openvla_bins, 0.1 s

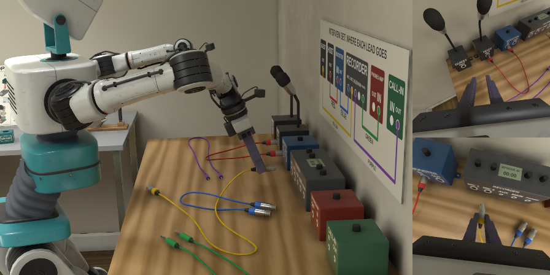R 154 83 1628, 41 87 29, 10 27 -96, 19. L 85 -122 2041, 64 77 -1, -33 27 -91, 29. Base. Camera 598, -4 -96 -27

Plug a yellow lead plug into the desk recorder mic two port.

134 135 130 127 131 129 0 128 128 128 128 128 128 57 128 128 128
